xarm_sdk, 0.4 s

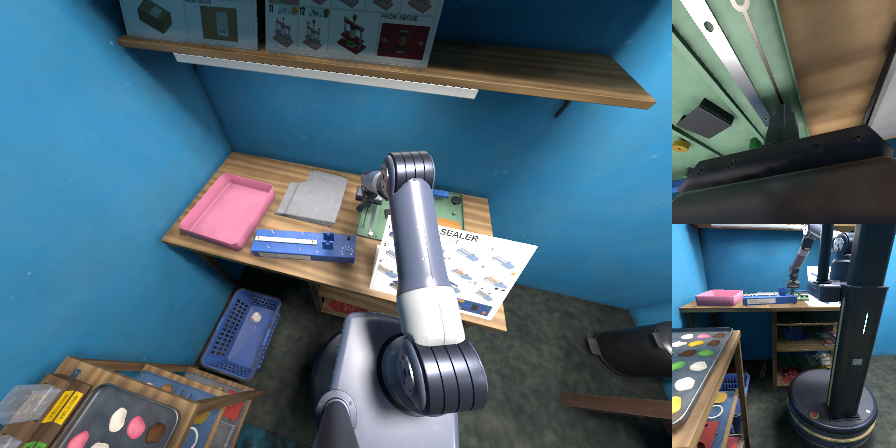R 670 185 805, 28 -1 -96, 2 100 0, 0. Base. Head 14 56. Camera 11 172 1603, 54 14 -83, 24 -97 0
arm.set_servo_cartesian([669.6, 184.9, 805.2, -180.0, 16.3, 178.9])
arm.set_gripper_position(0)
base.move(0.0, 0.0, 0.0)
head.move(14.1, 56.0)

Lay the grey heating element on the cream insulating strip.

arm.set_servo_cartesian([672.8, 184.9, 797.9, -180.0, 0.1, 178.8])
arm.set_gripper_position(93)
